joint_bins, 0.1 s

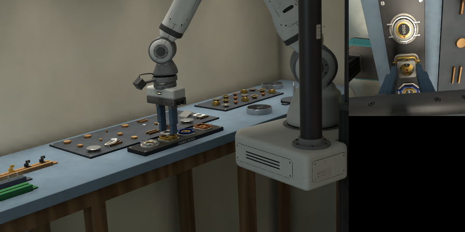R joints -50 21 128 0 31 129, 315 309 38, 0 0 -100, 98 20 0, 33. Torso joints 486. Camera -1034 1130 454, 82 -52 -23, -54 -84 -6

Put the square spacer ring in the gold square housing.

128 129 128 128 127 128 70 128
